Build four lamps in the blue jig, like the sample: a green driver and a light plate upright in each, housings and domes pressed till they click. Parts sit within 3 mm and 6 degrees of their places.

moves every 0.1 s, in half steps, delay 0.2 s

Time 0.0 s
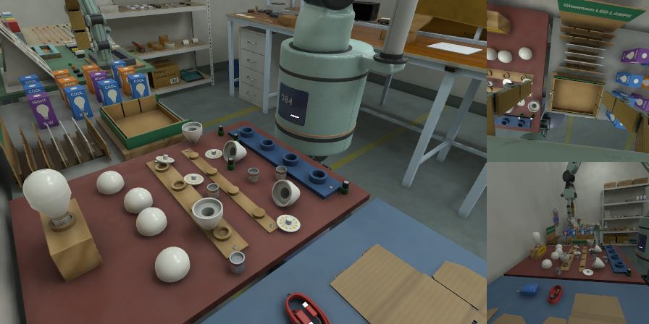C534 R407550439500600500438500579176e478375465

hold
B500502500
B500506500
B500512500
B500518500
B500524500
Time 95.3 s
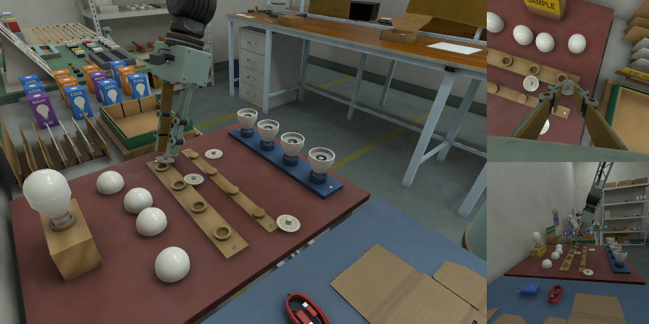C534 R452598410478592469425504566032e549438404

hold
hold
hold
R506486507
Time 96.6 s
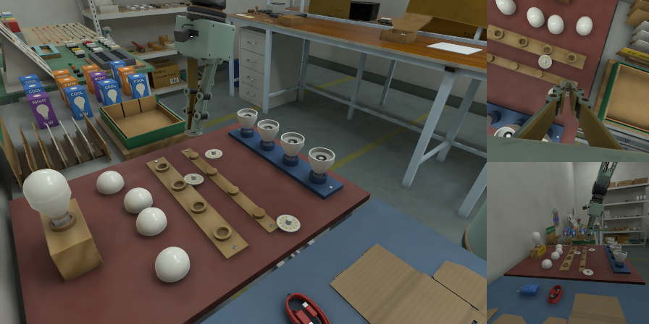C534 R471585423484597481425501567010e563422403

R587472552516500485500
R587476552516500485500
R577488546514500486500
R563502537511500487500
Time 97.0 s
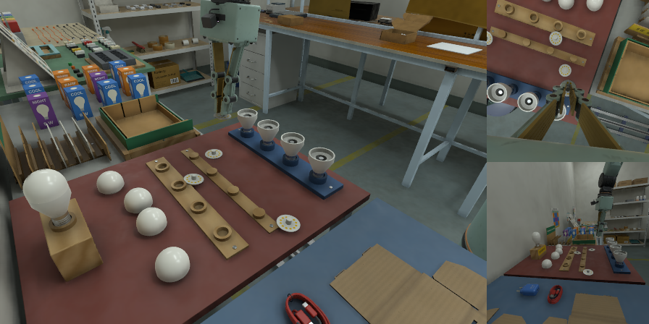C534 R492578435492599492426499567010e576411403

R538516523509500488500
R517520511507498492500
R504514501
hold
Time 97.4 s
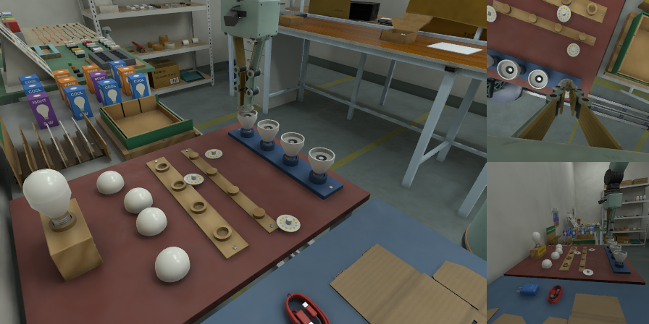C534 R503578441498600499426499567010e578410403

hold
hold
R500508500
R500514500
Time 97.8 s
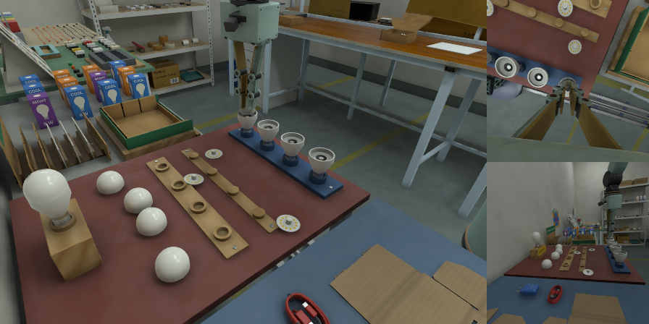C534 R503580441500600500425500566010e577411403

R500518500500502500500
R500514500500502500508
hold
hold
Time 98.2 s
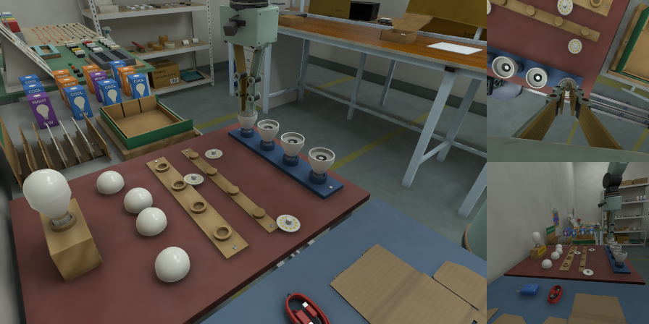C534 R503582441500600500425500567010e576412403

hold
hold
hold
R499482497
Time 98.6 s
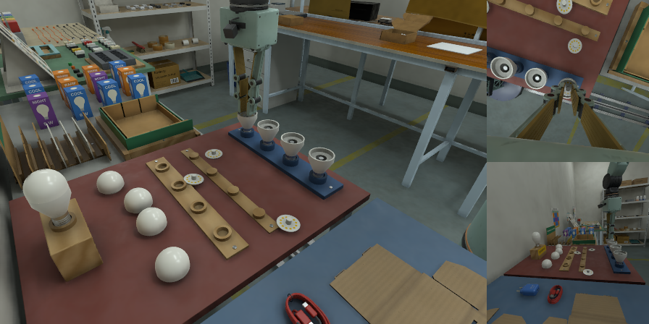C534 R503583441500600500426500567019e575412404

R493468491500500500513
R474470473
R451494454
R439524441
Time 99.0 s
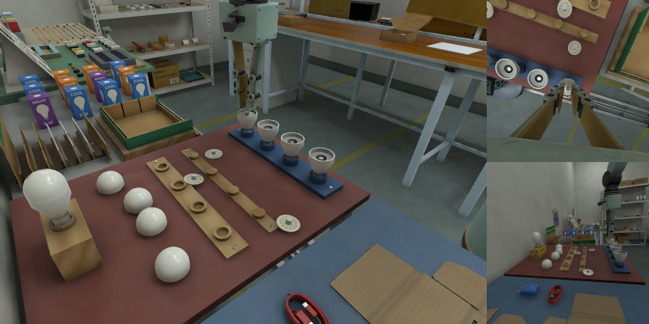C534 R502578440499600500426499567020e577411402

R437544436
R436558437
R441564441
R454562453
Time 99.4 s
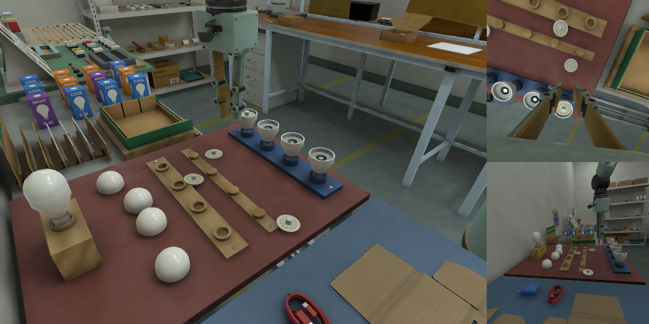C534 R489584428501600501426500567032e569415397

R468558467
R481544482
R492530493
R500514500
